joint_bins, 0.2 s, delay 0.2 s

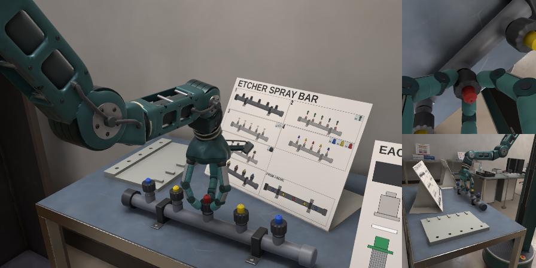R joints -22 25 63 10 -64 156, 492 171 87, -18 -17 -97, -70 -67 25, 26, tips 0 -23 152, 16 9 152, -19 11 153. Torso joints 834. Base. Camera 120 -509 556, 44 82 -37, 87 -49 -6

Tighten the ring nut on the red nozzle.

128 128 129 128 127 127 19 128 120 132 136 132 133 119 135 135 128 128 128 128
